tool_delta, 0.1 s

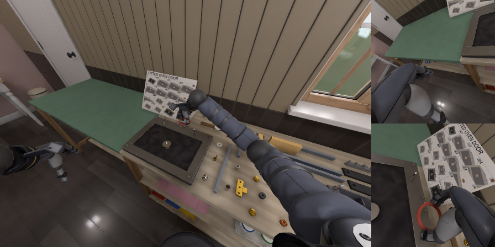R -6 455 530, 0 100 0, -39 1 92, 60, tips 16 9 124, 24 84 126, 6 83 125, -10 42 56, -22 42 51. L -424 414 237, 0 100 0, 33 0 -95, 96, tips 15 12 123, 21 -106 124, 4 -106 125, -13 -107 122, -28 -104 102. Base. Head -10 42. Camera 599, 0 67 74, 100 0 0

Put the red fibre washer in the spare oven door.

R553486507500500500485t501516499i499493500m500491498r500500500l501499501 L500500500 B500500500
